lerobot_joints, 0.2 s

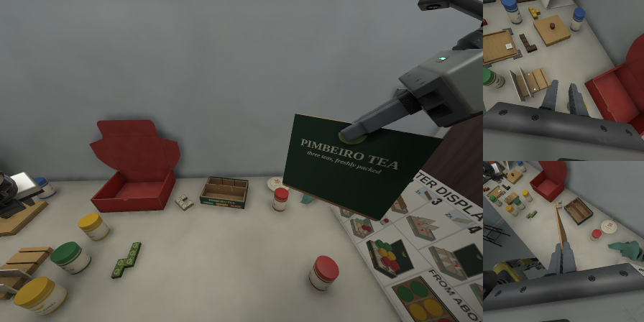R joints 68 63 -13 128 -71 100 16, 337 -212 1256, 43 50 -75, 76 -65 0, 2. L joints 37 75 -35 101 -139 80 70, 483 532 1023, 43 49 -76, 75 -66 0, 22. Torso joints 468. Base. Camera 128 -11 1359, 82 -11 -56, -13 -99 0
{"right_j1.pos": 68.0, "right_j2.pos": 63.2, "right_j3.pos": -12.8, "right_j4.pos": 128.4, "right_j5.pos": -71.0, "right_j6.pos": 100.2, "right_j7.pos": 16.2, "right_grip.pos": 2, "left_j1.pos": 37.2, "left_j2.pos": 74.9, "left_j3.pos": -35.4, "left_j4.pos": 100.9, "left_j5.pos": -139.2, "left_j6.pos": 79.9, "left_j7.pos": 70.2, "left_grip.pos": 20, "t1.pos": 467.7, "forward.pos": 0.0, "left.pos": 0.0, "turn_left.pos": 0.0}

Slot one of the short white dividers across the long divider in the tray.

{"right_j1.pos": 68.0, "right_j2.pos": 63.2, "right_j3.pos": -12.8, "right_j4.pos": 128.4, "right_j5.pos": -71.0, "right_j6.pos": 100.2, "right_j7.pos": 16.2, "right_grip.pos": 0, "left_j1.pos": 34.5, "left_j2.pos": 74.6, "left_j3.pos": -36.1, "left_j4.pos": 100.0, "left_j5.pos": -141.2, "left_j6.pos": 82.9, "left_j7.pos": 78.8, "left_grip.pos": 20, "t1.pos": 467.7, "forward.pos": 0.0, "left.pos": 0.0, "turn_left.pos": 0.0}
